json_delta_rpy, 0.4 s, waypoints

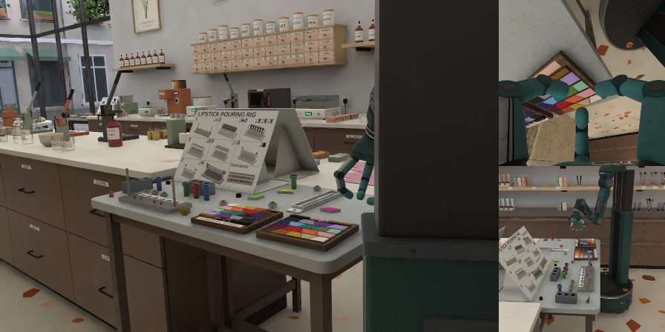R 394 110 86, -13 28 -95, -99 5 15, 38, tips 0 -27 137, 24 14 137, -23 13 137. Base. Camera -635 133 362, 96 21 -18, 21 -98 -5

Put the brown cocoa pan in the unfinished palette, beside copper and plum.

{"arm": {"position": {"x": 54.3, "y": -24.7, "z": 0.0}, "rotation": {"roll": 1.6, "pitch": 0.9, "yaw": -24.5}, "grip": 0.28, "thumb": {"thumb_x": 0.0, "thumb_y": -2.0, "thumb_z": 0.0}, "index": {"index_x": 2.0, "index_y": 1.0, "index_z": 0.0}, "middle": {"middle_x": -2.0, "middle_y": 1.0, "middle_z": 0.0}}, "base": {"forward": 0.1, "left": 0.0, "turn_left": 0.0}}
